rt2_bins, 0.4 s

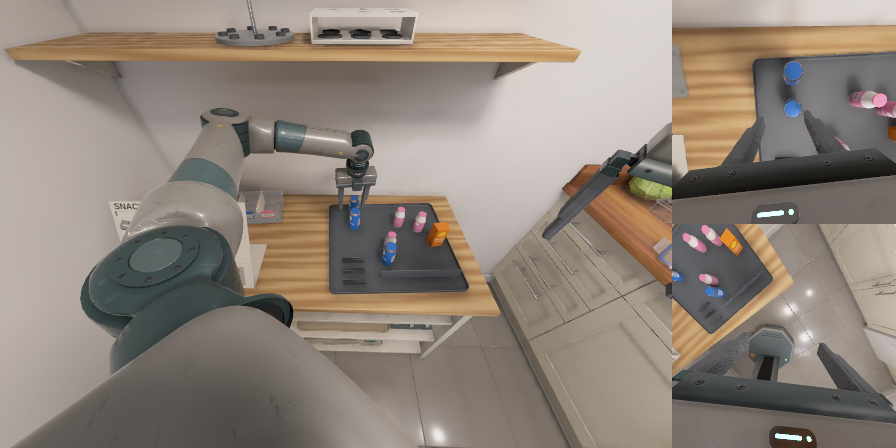R 516 -86 456, 0 0 -100, 0 -100 0, 128. L 599 463 153, 10 14 -99, 79 -61 -1, 72. Base. Head 45 47. Camera 112 58 721, 48 48 -73, 71 -71 0

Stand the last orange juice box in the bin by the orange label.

0 128 128 128 128 128 128 0 171 64 128 127 128 130 111 128 128 128 128 128
